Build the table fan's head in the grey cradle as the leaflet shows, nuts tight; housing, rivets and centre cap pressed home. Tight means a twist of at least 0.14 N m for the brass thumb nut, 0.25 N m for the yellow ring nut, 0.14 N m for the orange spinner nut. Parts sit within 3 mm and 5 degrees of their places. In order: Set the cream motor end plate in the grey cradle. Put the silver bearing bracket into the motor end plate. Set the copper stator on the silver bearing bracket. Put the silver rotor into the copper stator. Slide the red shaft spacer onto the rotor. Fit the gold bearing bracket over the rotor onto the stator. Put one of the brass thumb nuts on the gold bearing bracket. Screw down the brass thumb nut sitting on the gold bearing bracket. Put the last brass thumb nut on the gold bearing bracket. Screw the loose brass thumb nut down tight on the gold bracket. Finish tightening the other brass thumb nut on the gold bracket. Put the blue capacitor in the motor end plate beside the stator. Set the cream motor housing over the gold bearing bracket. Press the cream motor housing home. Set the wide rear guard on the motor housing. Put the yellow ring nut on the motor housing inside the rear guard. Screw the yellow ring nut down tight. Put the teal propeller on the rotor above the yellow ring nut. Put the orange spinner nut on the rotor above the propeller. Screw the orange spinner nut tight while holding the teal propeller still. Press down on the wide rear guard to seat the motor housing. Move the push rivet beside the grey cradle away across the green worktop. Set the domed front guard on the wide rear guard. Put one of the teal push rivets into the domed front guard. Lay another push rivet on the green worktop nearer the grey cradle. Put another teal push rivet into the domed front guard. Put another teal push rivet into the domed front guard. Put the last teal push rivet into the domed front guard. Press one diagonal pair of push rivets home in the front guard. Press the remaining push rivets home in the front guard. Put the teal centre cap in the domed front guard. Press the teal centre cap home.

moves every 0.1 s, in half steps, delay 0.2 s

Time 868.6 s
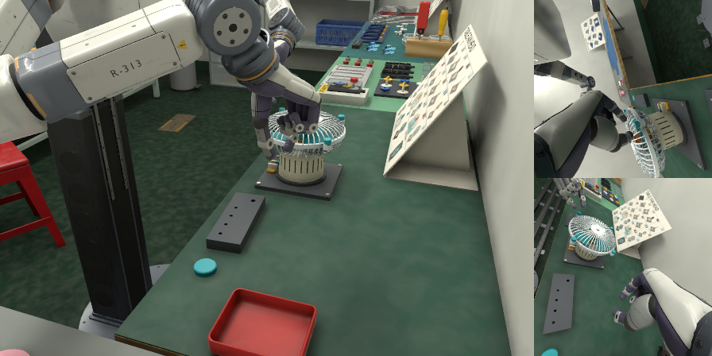C529 R505564394500600500575500566010t515529624i515564625m507543574r490540566l479539560e413539355 L507574481539552424590498544009t515471625i515436626m506457573r490459565l479461559e500530605

hold
L500500500
hold
R500500502t500504500i500496500 Lt500493500i500506500
R507502511500502500500 L500500500504500502500
R517506526500504500500i500496500 L502500498511500505500i500506500
R529510551500510500500t500503500i500496500 L504498496519500510500t500494500i501506500
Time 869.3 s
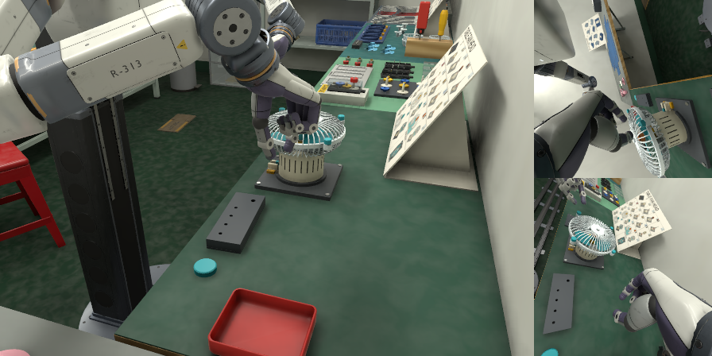C529 R505564394500600500575500566009t515529624i515564625m507543574r490540566l479539560e413539355 L507571481539552424590498544008t515470625i515436626m506457574r490460566l479461559e500528606

R541516572500512500500t500503500i500496500 L505498493525500514500t500494500i501506500
R551516587500514500500i501495500 L505498493532500515500t500494500i501507500
R553518593500516500500t500503500i501495500 L503498494534500517500t500496499
R554518595500518498500t500503500i501495500 L503498494536500517500t500496498i500505498m500500498r500500499l500500499
R553518593500518498500t500503501i500495500 L505500491536500517500t500495499i500504499r500500498l500500498
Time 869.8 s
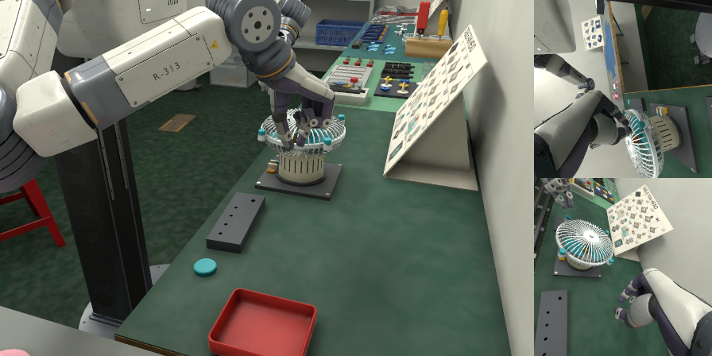C529 R513567408499600500580501559001t515535624i516557625m507544574r490540566l479539560e426547360 L507572481533568434590499544000t515460625i516446626m506457574r490460566l479461559e506528601

R551518589500516498500t500503501 L505500491536500519500m500500497
R546516582500514498500t500504500 L505500491534498519500t500495499i500501500m500500499
R534512563500510498500t500504500 L505500491534498517500t501495498i501503499l501500500
R522508542500506500500t500504499i501496499m500500499r500500499l500500499 L503500490536500517500
R510504519500504500500m500500498r500500498l500500498 L503500490536500517500e542486434
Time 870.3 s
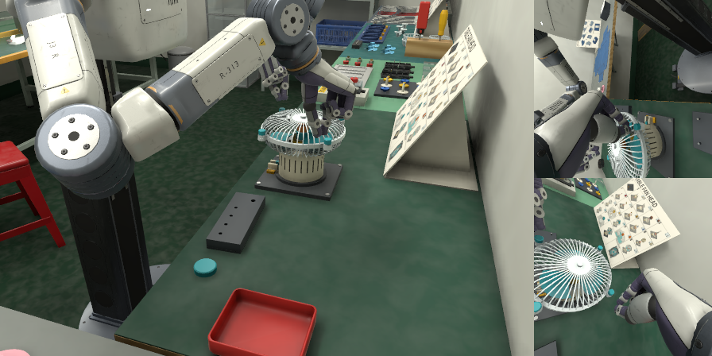C529 R526572431500600500588500547000t515538625i517552626m506544574r490540566l479539560e446557373 L508572480521589459590499544000t515459625i516448626m506457571r490460564l478461558e518528588

Rt500504499m500500497 L503500490534500517500t500496499i500502500
Rm500500497r500501498l500501498 L505500491534500517500t500496499i500501500m500500501r500500501l500500501
L503500492532500515500t500495498i500502499
L503500494523500512500t500495499r500499500l500499500
Rr500500499 L502502496515500507500i501504499m500500499r500499499l500499499
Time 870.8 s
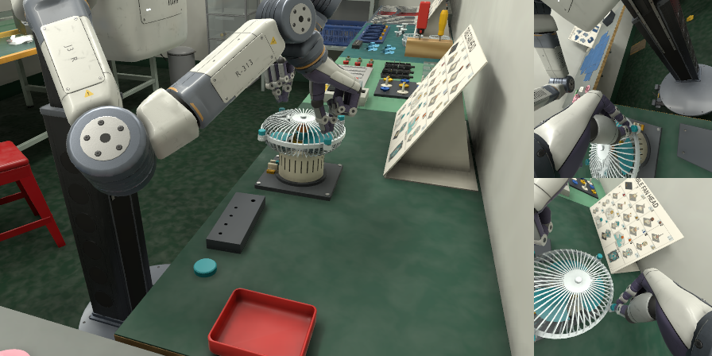C529 R529573437500600500590500544000t515540625i517551626m507544571r490540564l479539558e450559377 L508573479506599488590500544000t515460625i517448626m506457572r490460564l479461558e527526573

R500500500 L502502498506500503500m500500498r500499498
Ll500500499
L500500500i500504499r500500499
Lt501497499i500503499
Lm500500501r500500501
